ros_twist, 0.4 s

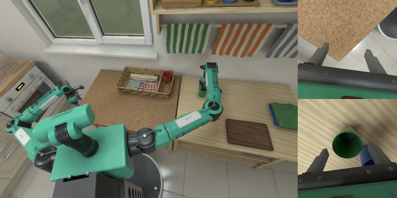R 516 -783 120, 0 -1 -100, 35 -94 1, 92. L 541 247 184, 1 0 -100, -99 -16 -1, 84. Base. Camera -180 -302 1038, 59 0 -80, -16 -98 -11

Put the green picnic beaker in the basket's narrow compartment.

right_twist: {linear: {x: 0.001, y: -0.001, z: -0.072}, angular: {x: 0.00, y: 0.01, z: 0.00}}
right_gripper: {position: 0.087}
left_twist: {linear: {x: 0.000, y: 0.000, z: 0.000}, angular: {x: 0.00, y: 0.00, z: 0.00}}
left_gripper: {position: 0.084}
cmd_vel: {linear: {x: 0.000, y: 0.000}, angular: {z: 0.000}}
